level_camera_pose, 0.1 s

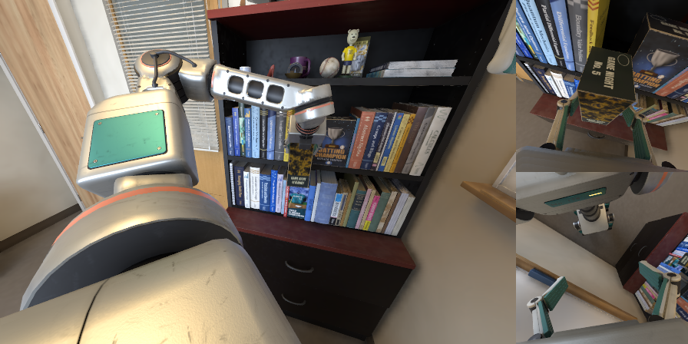R 232 -9 90, 0 100 0, -48 0 87, 144. L 159 205 603, 14 65 75, 98 0 -19, 83. Camera 1404, 0 44 90, 100 0 0
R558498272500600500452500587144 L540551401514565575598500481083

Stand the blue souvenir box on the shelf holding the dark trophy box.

L541540405520564574596500473080
